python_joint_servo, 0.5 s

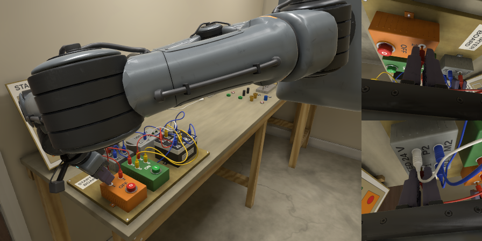R joints 77 -2 -97 53 -49 7 66, 575 148 901, 8 50 -86, -99 17 1, 10. L joints 79 60 -99 90 -60 23 22, 470 291 906, -8 -50 -86, 99 -16 1, 10. Torso joints 613. Base. Camera 33 709 1353, 40 -81 -43, -89 -45 0
right.servo_j([1.349, -0.033, -1.700, 0.933, -0.862, 0.127, 1.144])
right.gripper.move(0.010)
left.servo_j([1.387, 1.044, -1.734, 1.577, -1.049, 0.396, 0.392])
left.gripper.move(0.010)
torso.move(0.613)
base.move(0.000, 0.000, 0.000)

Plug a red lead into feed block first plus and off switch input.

right.servo_j([1.339, -0.035, -1.704, 0.930, -0.861, 0.115, 1.148])
right.gripper.move(0.000)
left.servo_j([1.378, 1.035, -1.740, 1.568, -1.048, 0.390, 0.381])
left.gripper.move(0.000)
